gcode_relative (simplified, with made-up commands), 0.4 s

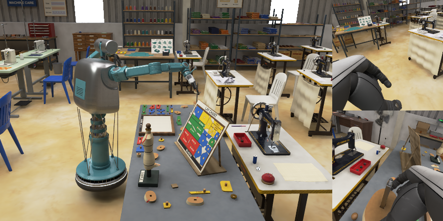R 541 -656 236, 35 -32 -88, -66 -75 1, 57, tips 16 -4 125, 15 90 126, 6 45 63. L 455 320 329, 42 -38 -82, -70 -71 -4, 18, tips 15 -24 124, 15 -70 125, 7 -43 74. Base. Camera -1138 -2192 854, 62 71 -33, 75 -66 1

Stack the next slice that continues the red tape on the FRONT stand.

T1 G91 G1 X0.0 Y0.0 Z-66.2 A0.0 B0.0 C0.0 S41.9
